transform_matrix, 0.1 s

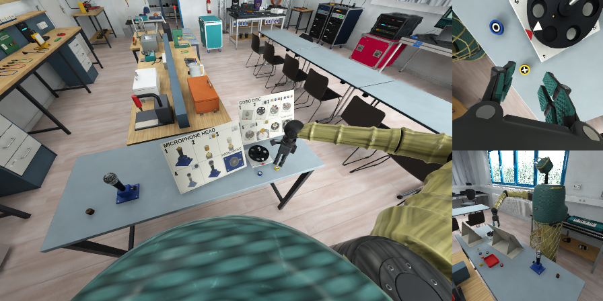R 585 -411 951, 1 0 -100, 77 -64 0, 55. Base. Head -10 50. Camera 126 -14 1650, 63 -11 -77, -17 -98 0
matrix: 0.638 0.770 0.008 0.585 0.770 -0.638 0.003 -0.411 0.008 0.004 -1.000 0.951; gripper: 0.055
base: 0.000 0.000 0.000
head: -0.176 0.873

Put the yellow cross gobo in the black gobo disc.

matrix: 0.547 0.837 0.006 0.571 0.837 -0.547 -0.004 -0.424 0.000 0.007 -1.000 0.948
